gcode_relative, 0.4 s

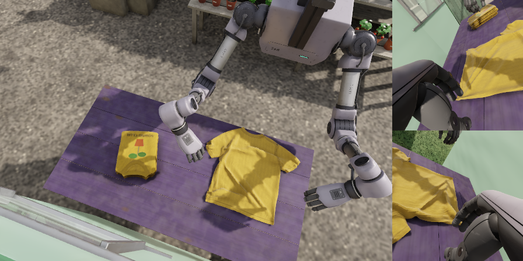R 577 -256 159, 3 6 -100, 50 86 7, 36, tips 15 21 124, 23 73 125, 5 72 125, -13 73 122, -34 74 110. L 598 245 159, 5 -9 -99, -50 86 -10, 37, tips 15 -21 124, 23 -72 125, 5 -73 125, -13 -73 122, -34 -74 109. Base. Camera 909 -146 1138, -39 -13 -91, -33 94 1

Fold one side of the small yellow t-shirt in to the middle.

T2 G91 G1 X-0.3 Y0.1 Z-0.1 A0.0 B0.0 C0.0 S36.5
M100 (base) -1.6 -16.8 0.0
